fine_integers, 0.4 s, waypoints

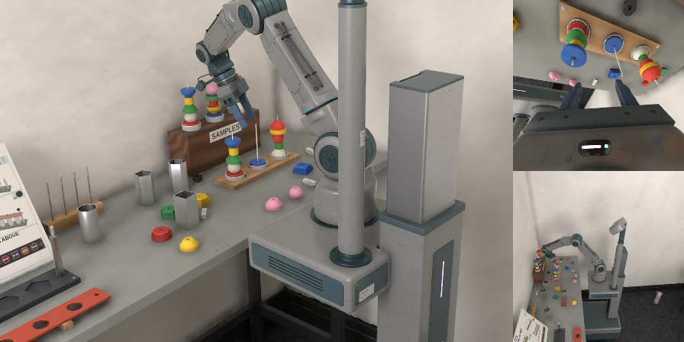R 515 -121 179, -37 -21 -90, 47 -88 1, 63. Base. Camera -843 1127 789, 67 -63 -39, -70 -71 -5
51508,-12126,17939,28687,7155,-6376,6305,0,0,0

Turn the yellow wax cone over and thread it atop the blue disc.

44974,958,16162,27516,8742,-7326,6305,-2,-3,2
